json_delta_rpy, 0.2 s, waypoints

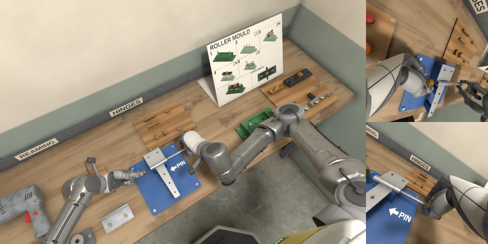R 556 -50 63, 18 8 -98, 98 -7 17, 5, tips 16 36 134, 17 64 135, 7 49 67, -11 47 60. L 567 144 58, -42 -89 -14, -42 6 91, 7, tips 16 -35 134, 17 -67 135, 7 -48 71, -11 -46 63. Camera 252 183 935, 41 -30 -86, -57 -82 2

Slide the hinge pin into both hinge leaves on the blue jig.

{"right": {"position": {"x": 0.0, "y": 5.4, "z": 0.8}, "rotation": {"roll": 0.1, "pitch": 0.0, "yaw": 0.0}, "grip": 0.00, "thumb": {"thumb_x": 0.0, "thumb_y": 13.1, "thumb_z": -4.0}, "index": {"index_x": 1.9, "index_y": -12.4, "index_z": -4.2}, "middle": {"middle_x": -0.1, "middle_y": -0.5, "middle_z": 0.4}, "ring": {"ring_x": 0.0, "ring_y": -0.6, "ring_z": -0.1}}, "left": {"position": {"x": -0.1, "y": -0.2, "z": 0.1}, "rotation": {"roll": 0.1, "pitch": 0.1, "yaw": 0.0}, "grip": 0.00, "thumb": {"thumb_x": 0.4, "thumb_y": -7.1, "thumb_z": -1.8}, "index": {"index_x": 0.8, "index_y": 6.8, "index_z": -1.9}, "middle": {"middle_x": -0.1, "middle_y": 0.0, "middle_z": -0.2}, "ring": {"ring_x": 0.0, "ring_y": -0.1, "ring_z": 0.0}}}
